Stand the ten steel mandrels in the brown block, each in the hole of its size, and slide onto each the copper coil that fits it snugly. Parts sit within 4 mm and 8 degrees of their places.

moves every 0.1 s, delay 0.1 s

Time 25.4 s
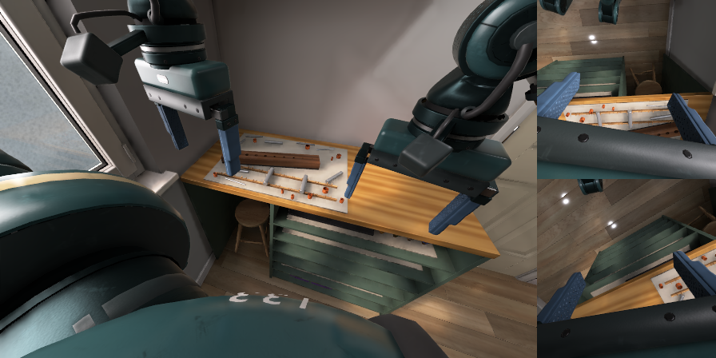C542 R549558294500600500418500557110e608521250 L477543307500600500418501557110e403495295 E535542

hold
B504499503
B513496511
B527492521
B541489531
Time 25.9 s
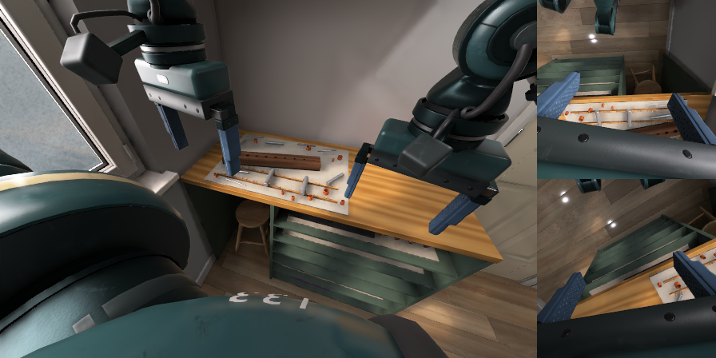C542 R549558294500600500418500557110e608521251 L477543308501600500418501557110e404495295 E535542

B552486539
B559484546
B562484548
B562484548
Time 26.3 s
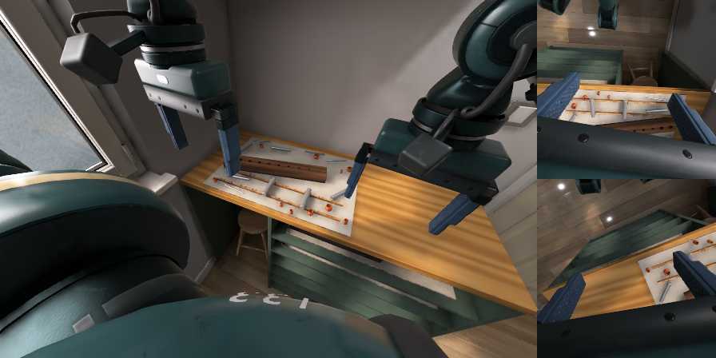C542 R549558294500600500418500557110e608521251 L477543307500600500418501557110e403495295 E535542

B559485546
B550487540
B541489533
B529492522
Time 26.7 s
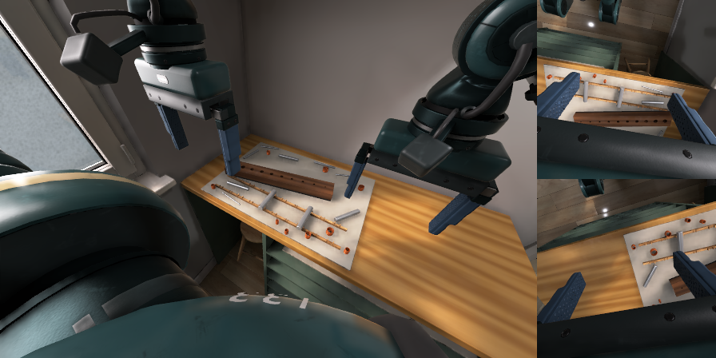C542 R549558294500600500418500557110e607521250 L477543307500600499418501557110e403494294 E535542

B515495511
hold
hold
hold
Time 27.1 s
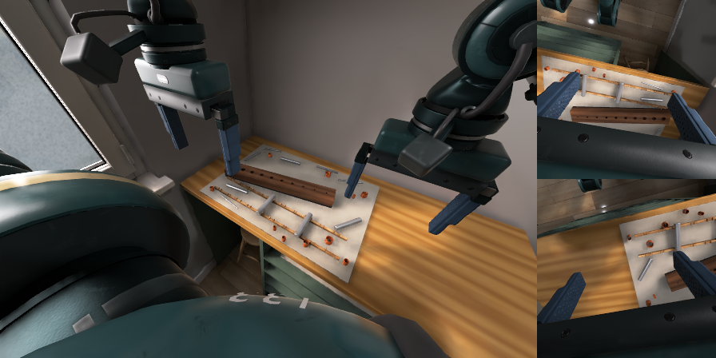C542 R549558294500600500418500557110e608521251 L477543307500600500418501557110e403495295 E535542

hold
hold
hold
hold
R500503500 L500503500
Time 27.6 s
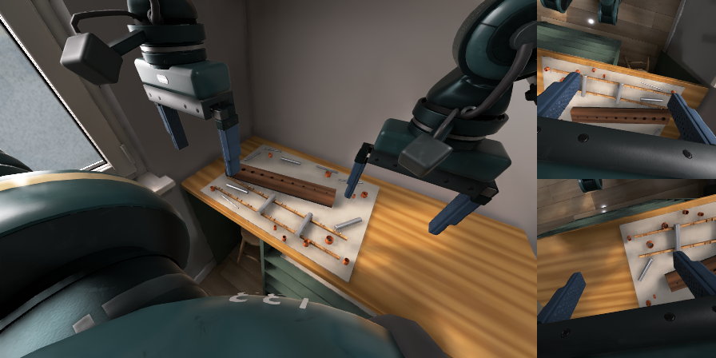C542 R549558294500600500418500557110e608521250 L477543307500600500418501557110e403495295 E535542

R500509500e500509500 L500509500e500509500
R500517500e500518500 L500517500e500518500
R500524500e500524500 L500524500e500523500
R500526500e501524500 L500526500e500523501
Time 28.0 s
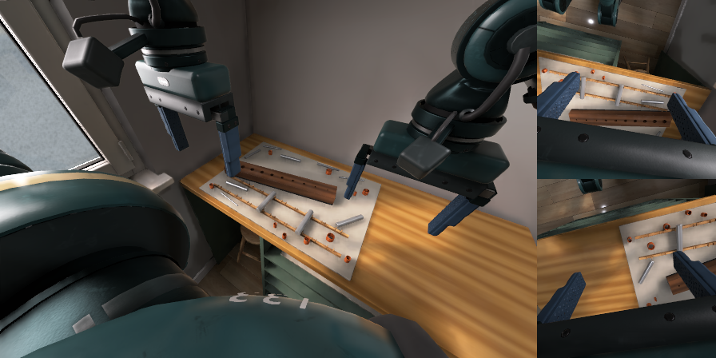C542 R549558294500600500418500557110e608521250 L477544307500600499418501557110e403495295 E535542

R500526500e501523500 L500525500e500523501
R500523500e500522500 L500523500e500522501
R500520500e500521500 L500521500e500521500
R500516500e499518500 L500516500e500519499
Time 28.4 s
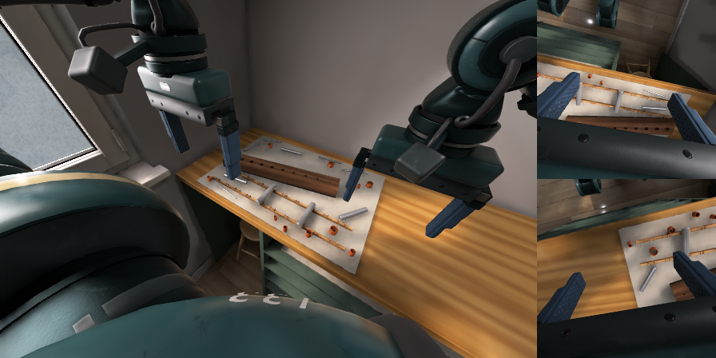C542 R549560294500600500418500557110e608521250 L477545307500600499418501557110e403494295 E535542

R500510500e499513500 L500510500e501515498
hold
hold
R500500500
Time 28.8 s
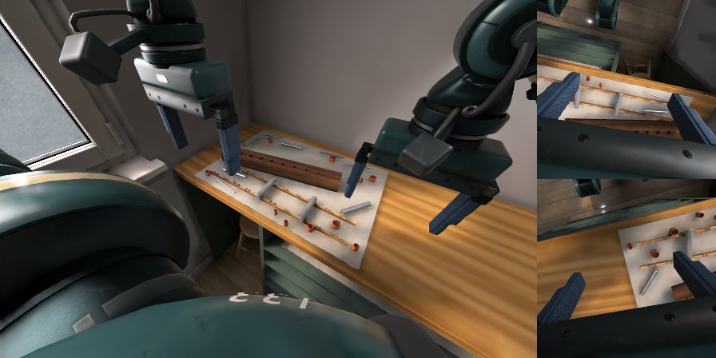C542 R549557294500600500418500557110e608521250 L477543307500600500418501557110e403495295 E535542

hold
hold
L500500501
L498500503501499499500
L496501507502497498500
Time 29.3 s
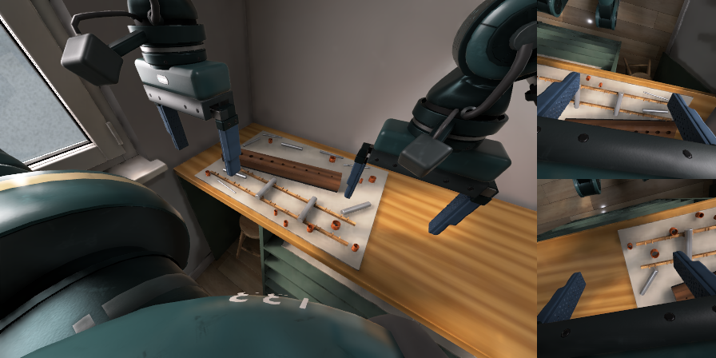C542 R549558294500600500418500557110e608521250 L476544308501600500418501557110e403495295 E535542

L493503512502496496500e490513499
L492504517503495495500
L490505521504494494500
L489508523505493493500e483531503
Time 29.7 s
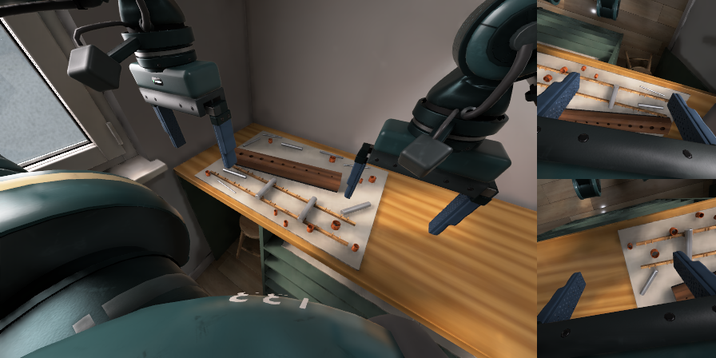C542 R549558294500600500418500557110e608521250 L474545313506600503415504552110e399500295 E535542

L490511525505493493500
L492513526505493492500
L496515527505494492500
L501517527506495493500e495542517
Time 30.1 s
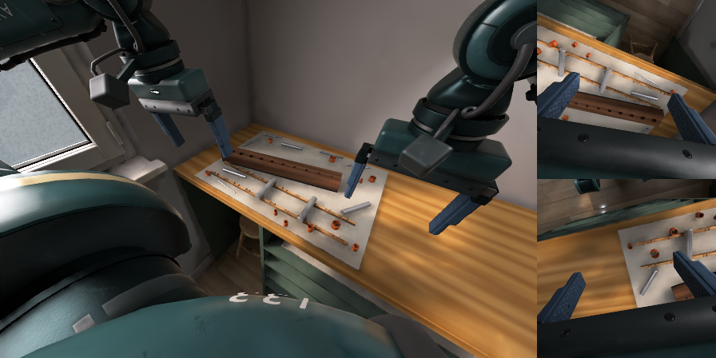C542 R549558294500600500418500557110e608521250 L470550325518598512411511543110e391519299 E535542

L507518526506496494500e502540521
L514518525506498494500e508540526
L520516524507500495500e514536530
L526513521509502496500e519531531
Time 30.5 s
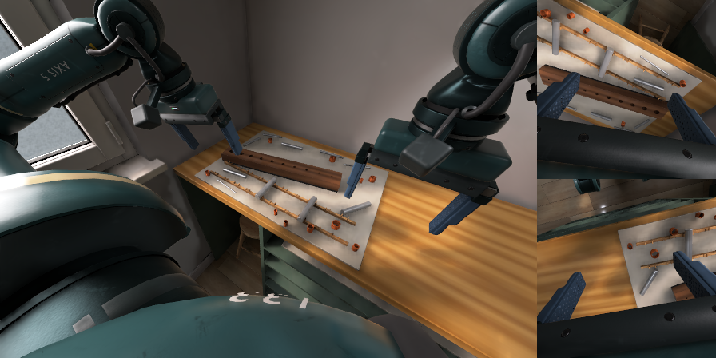C542 R549558294500600500418500557110e608521250 L476557335526594521411515542110e394535309 E535542

Re500501500 L530510517509503498500e523524530
L533506515510504499500e526517531
L535501513511505499500e529511530
L534500509511505500500e527505526
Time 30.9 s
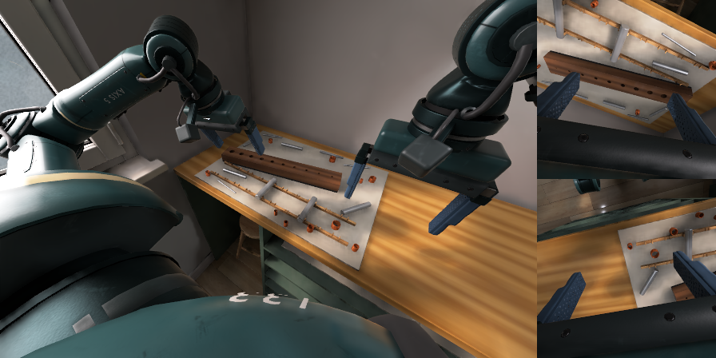C542 R549558294500600500418500557110e608521250 L488560341529590531413512548110e402543319 E535542

L530497507511504500500e527501522
L528495505510504500500e525498519
L523495504509504500500e520498514
L518495502507503500500e514495510
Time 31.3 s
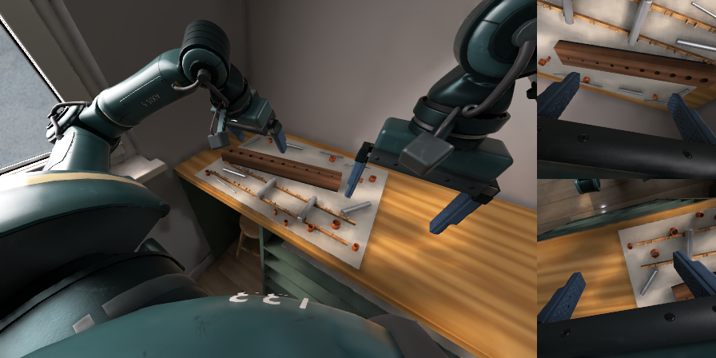C542 R549557294500600500418500557110e608521250 L500558344531585542416504554110e413543329 E535542

L512497501505502500500
L507498500503501500500
hold
hold
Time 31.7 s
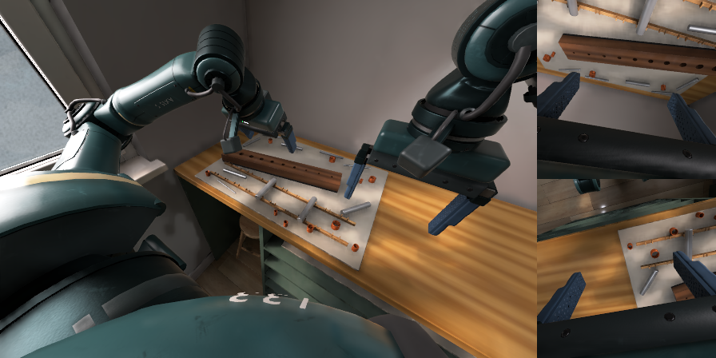C542 R549558294500600500418500557110e608521250 L504557344532582547418500557110e419543332 E535542

hold
hold
R501500503502509498460e499486495 L500500501500500500460
R501499505505520497460e498478492 L500500501500500500460
R502498508509532496460e497479493 L500500500500500500460
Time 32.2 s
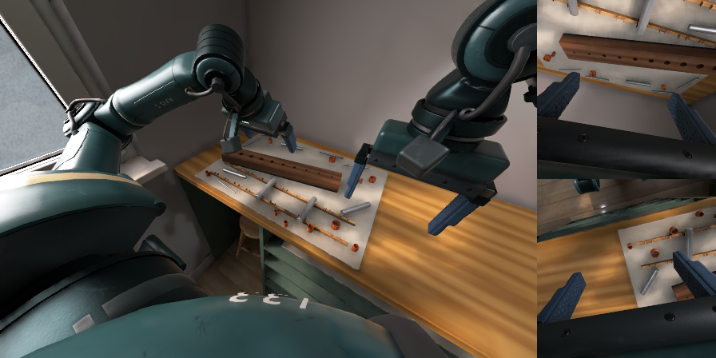C542 R549558295501600502423500563101e607517249 L504557344532582547418500557106e418543332 E535542

R503498511513542496463e496483495 L500500500500499499460
R503498513516548498500e495483495 L500500501499493496468
R503498513518550500500 L499499502496485491500
R503497514520551502500 L500498503493475485500
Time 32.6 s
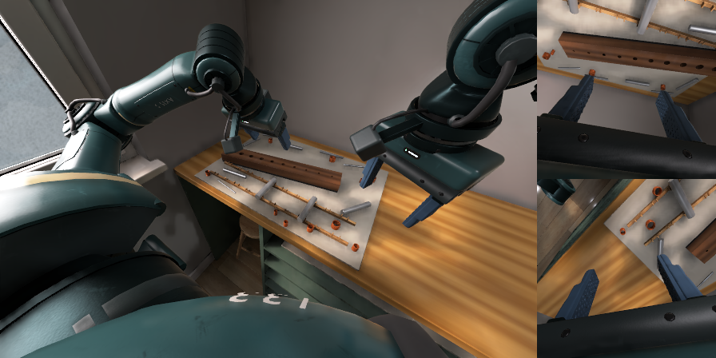C542 R550557299511598517472487595065e605509247 L504557345532581548414504551070e419543332 E535542

R503497513521551504500 L499498504491466480500
R503496513523549507500 L499499505490461476500
R504496513525549509500 L499498507490458473500
R503496513527547512500 L499497507490458471500
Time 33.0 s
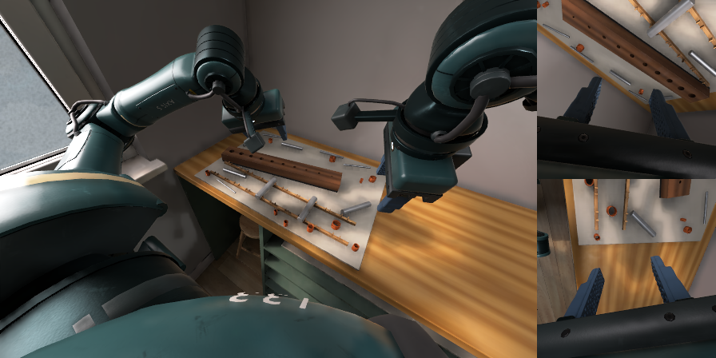C542 R551556304522592532533462587060e603505247 L504556346532579552405530511060e419543332 E535542

R503496513528546514500 L498497507490458470500e500500499
R503496513529544515500 L498498507490459470500
R503496513530542517500 L498498508490460470500
R503497513531540519500 L498498508491460469500
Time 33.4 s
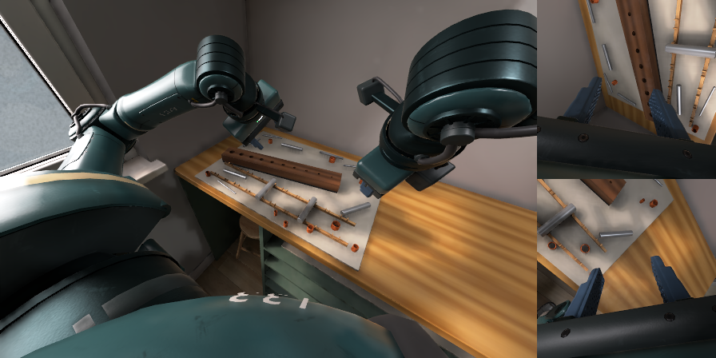C542 R553555310534579550585451519060e600503248 L503556350530574561444565449060e419546332 E535542

R503496512531538521500e493501505 L499496508491461468500
R502496511529533520500 L499497507491461467500
R501496509526527518500 L498497508492461466500
R501497506520519513500 L498497508493462466500
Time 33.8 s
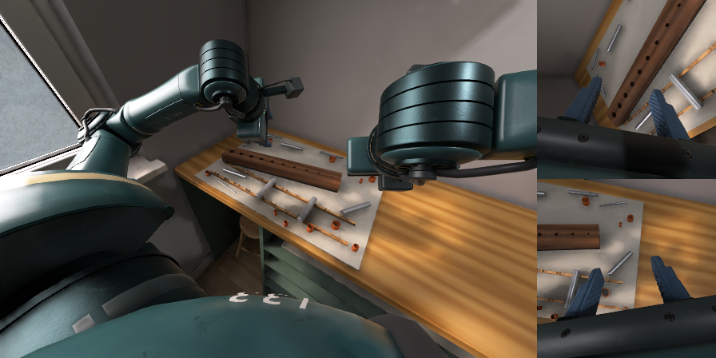C542 R554552315542566562589482458060e598503250 L503554353527569567512567426060e422548333 E535542

R501498504513512509500 L498497508493463465500e504505501
R501499502507506505500 L498498507493464464500e501499500
R500500501 L498498507494465465500e501499501
L498497506495469469500e502499502
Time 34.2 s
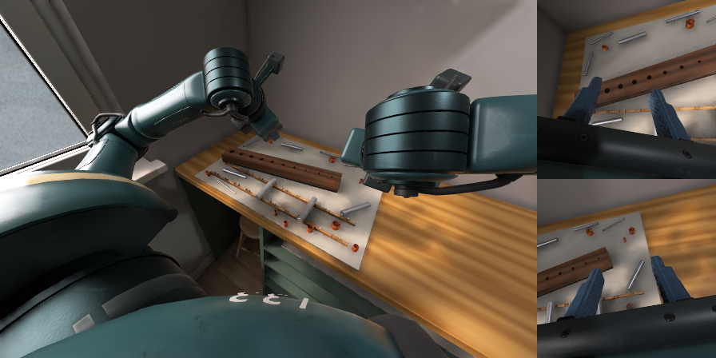C542 R554552316545560566583500444060e597504251 L502553356524565573569541440060e423550334 E535542

L499497506496475473500e501499501
L499498504498482480500e500498500
L499499502499488487500
L499500501499494493500
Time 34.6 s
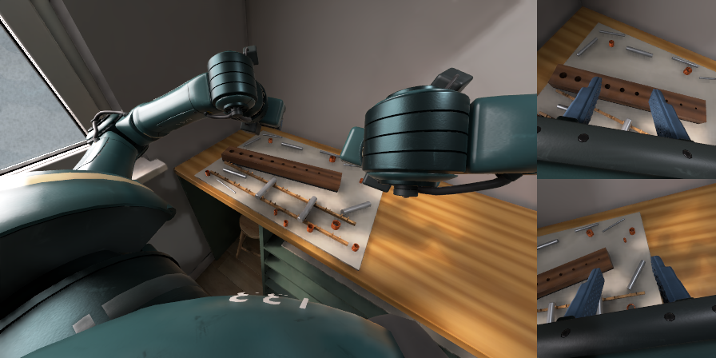C542 R554552317545560566582500443060e597504251 L501552358521560577595506470060e423549334 E535542

hold
hold
hold
R510500495499500500500 L509501506499506500461
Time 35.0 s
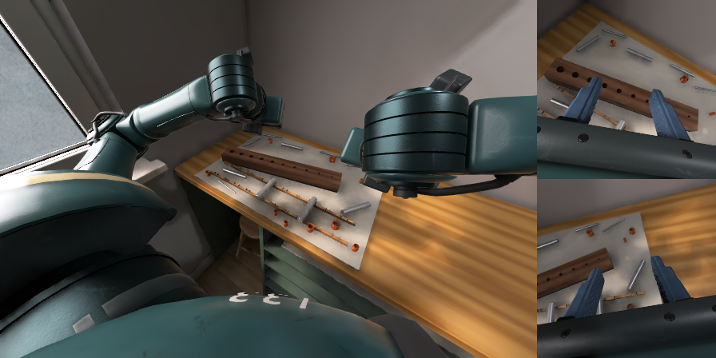C542 R554552316545560566583500444060e597504252 L501552358520560577597500475060e423549334 E535542

R521500489499500501500 L519503514498514501500
R535499481498500502500 L532505523497524502500
R544499476497500502500 L541506529497532502500
R551498472496500502500 L546508533496537502500
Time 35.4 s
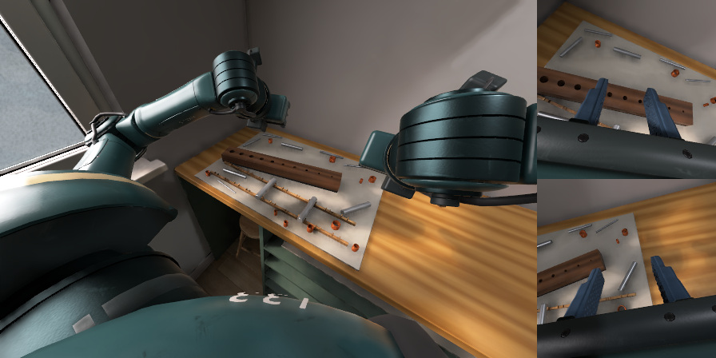C542 R564552311544562565583500444060e609506240 L511554365537563568588500452037e422551333 E535542

R554499471496500502500e537511440 L546508533497538503500
R556498470496500503500e533514434 L546507532497538503500
R555498470496501503500e527519434 L542506529498535502500
R556498470496501503500e520523435 L536506526498530502500
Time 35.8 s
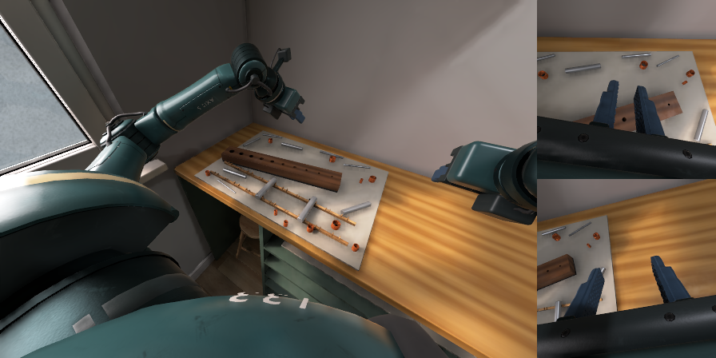C542 R587551299541567561583500444060e623513214 L530557378562568538552500414021e433553337 E535542

R556499470496500502500e513524435 L529506521499525502500
R557498469497500502500e507525437 L522503514500519502500
R557498469497501502500e502526443 L514502509500513501500
R555498470496501502500e498524451 L507501504
